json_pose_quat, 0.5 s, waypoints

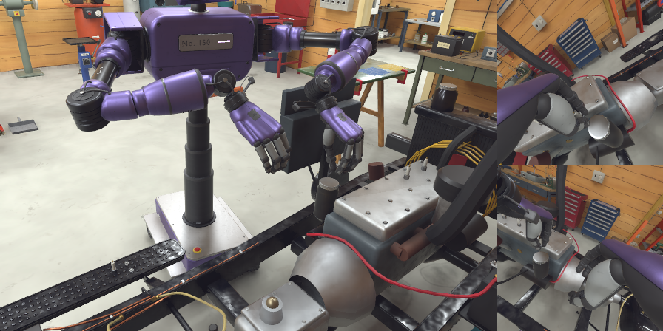R 713 34 1019, -6 30 -95, 96 28 3, 66, tips 26 36 218, 37 128 220, 7 128 219, -22 129 212, -48 132 191. L 785 309 956, 6 2 -100, -96 -28 -6, 9, tips 27 -61 218, 37 -93 219, 7 -100 219, -22 -91 213, -48 -95 191. Camera 1799 -675 1677, -77 43 -47, 46 88 5
{"right": {"position": [0.713, 0.034, 1.019], "rotation": [0.115, -0.592, -0.790, -0.106], "gripper": 0.066, "thumb": [0.026, 0.036, 0.218], "index": [0.037, 0.128, 0.220], "middle": [0.007, 0.128, 0.219], "ring": [-0.022, 0.129, 0.212], "little": [-0.048, 0.132, 0.191]}, "left": {"position": [0.785, 0.309, 0.956], "rotation": [0.026, -0.800, 0.599, -0.019], "gripper": 0.009, "thumb": [0.027, -0.061, 0.218], "index": [0.037, -0.093, 0.219], "middle": [0.007, -0.100, 0.219], "ring": [-0.022, -0.091, 0.213], "little": [-0.048, -0.095, 0.191]}}

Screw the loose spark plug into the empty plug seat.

{"right": {"thumb": [0.026, 0.035, 0.218], "index": [0.036, 0.127, 0.220], "middle": [0.007, 0.128, 0.220]}, "left": {"position": [0.860, 0.440, 0.957], "rotation": [0.033, -0.939, 0.343, -0.009], "gripper": 0.000, "thumb": [0.026, -0.079, 0.213], "index": [0.036, -0.083, 0.216], "middle": [0.008, -0.092, 0.216]}}
